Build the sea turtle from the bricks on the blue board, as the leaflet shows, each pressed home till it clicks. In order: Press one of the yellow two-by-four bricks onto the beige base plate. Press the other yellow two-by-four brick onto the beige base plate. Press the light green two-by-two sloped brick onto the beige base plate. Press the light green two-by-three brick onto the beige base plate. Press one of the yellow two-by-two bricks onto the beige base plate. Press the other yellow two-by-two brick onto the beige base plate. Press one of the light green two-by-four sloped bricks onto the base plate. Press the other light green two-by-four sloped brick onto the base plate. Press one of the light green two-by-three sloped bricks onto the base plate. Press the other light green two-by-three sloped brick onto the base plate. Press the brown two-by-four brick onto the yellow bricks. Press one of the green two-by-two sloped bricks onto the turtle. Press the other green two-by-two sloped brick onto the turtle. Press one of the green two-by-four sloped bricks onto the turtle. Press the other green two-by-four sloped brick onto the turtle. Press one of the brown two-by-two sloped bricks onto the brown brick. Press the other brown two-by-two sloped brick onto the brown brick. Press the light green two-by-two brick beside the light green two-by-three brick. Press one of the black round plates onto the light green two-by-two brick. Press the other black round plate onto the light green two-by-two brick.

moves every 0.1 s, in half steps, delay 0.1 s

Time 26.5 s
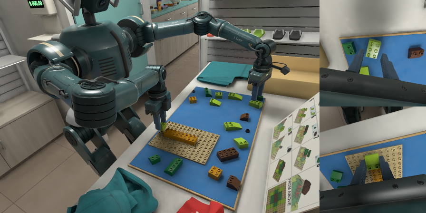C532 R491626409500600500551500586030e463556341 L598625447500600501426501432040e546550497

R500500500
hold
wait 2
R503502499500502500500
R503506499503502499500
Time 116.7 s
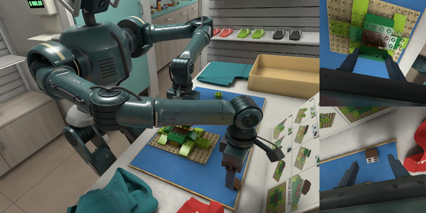C532 R544626346500600500445500417070e469562347 L514620405500600500415500552062e542552474

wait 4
L502500501
hold
hold
hold
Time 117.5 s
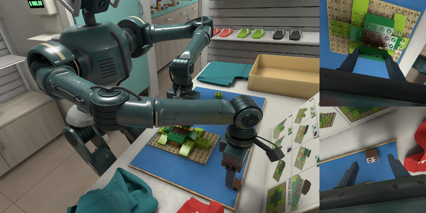C532 R544626346500600500444500417070e469562347 L514620406500600500415500552062e542552474

L500506500501498498500
L498510499503498497500
L498516499
L499516497
L499516497
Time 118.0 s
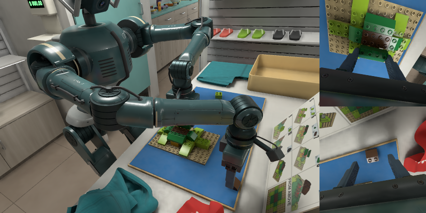C532 R544626346500600500444500417070e469562347 L514623405501600501414500552062e542553472

L499514497
L500510500
L500506500
L500506500
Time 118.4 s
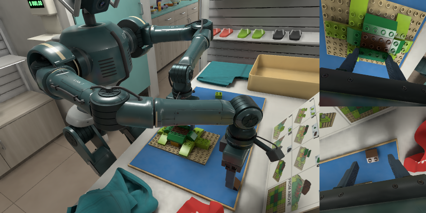C532 R544626346500600500444500417070e469562347 L514625405501600501414500552062e542554472

L500508500
L500512500
L500522500
L500526500
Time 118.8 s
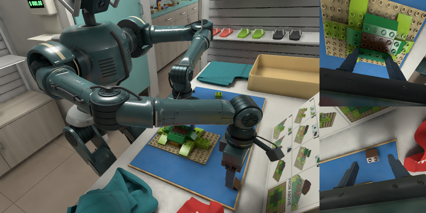C532 R543626346500600500444500417070e469562347 L514626405501600501414500552062e542555472

L500528500
L500530500
L500528500
L500518500
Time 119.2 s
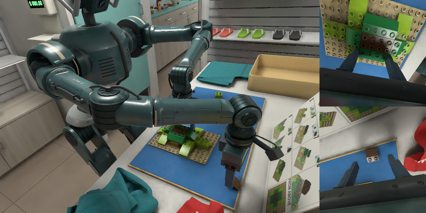C532 R543626346500600500444500417070e469562347 L514626405501600501414501552062e542555472

L500506500
L500504500
hold
hold
